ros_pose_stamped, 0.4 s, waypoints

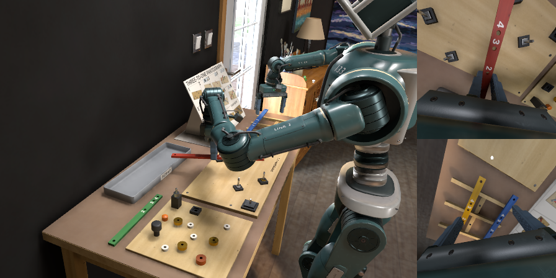R 389 -399 104, 1 0 -100, 76 65 0, 110. L 472 65 80, -7 0 -100, -26 97 1, 19. Base. Camera 102 1058 642, 33 -84 -43, -92 -39 4
right_pose: {position: {x: 0.3891, y: -0.3991, z: 0.1038}, orientation: {x: 0.421, y: 0.907, z: 0.001, w: 0.003}}
right_gripper: {position: 0.1100}
left_pose: {position: {x: 0.4716, y: 0.0648, z: 0.0799}, orientation: {x: 0.132, y: -0.991, z: -0.003, w: 0.036}}
left_gripper: {position: 0.0191}
base: {forward: 0.0000, left: 0.0000, turn_left: 0.000}

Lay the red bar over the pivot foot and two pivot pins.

right_pose: {position: {x: 0.3891, y: -0.3991, z: 0.1037}, orientation: {x: 0.421, y: 0.907, z: 0.001, w: 0.003}}
left_pose: {position: {x: 0.4308, y: 0.0702, z: 0.0891}, orientation: {x: -0.143, y: -0.990, z: -0.001, w: 0.022}}
left_gripper: {position: 0.0000}
base: {forward: -0.0001, left: 0.0000, turn_left: 0.000}
